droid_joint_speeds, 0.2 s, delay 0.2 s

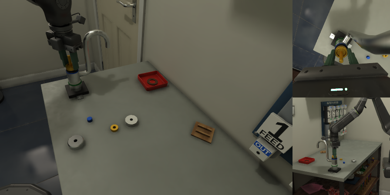R joints -14 41 87 0 52 -5, 559 61 127, 0 0 -100, 34 -94 0, 37. Torso joints 452. Base. Camera 324 -520 481, 58 48 -66, 68 -73 7

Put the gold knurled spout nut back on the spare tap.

[0.00, 0.00, 0.00, 0.00, 0.01, 2.23, 0.75, 0.000, 0.000, 0.000, 0.00]
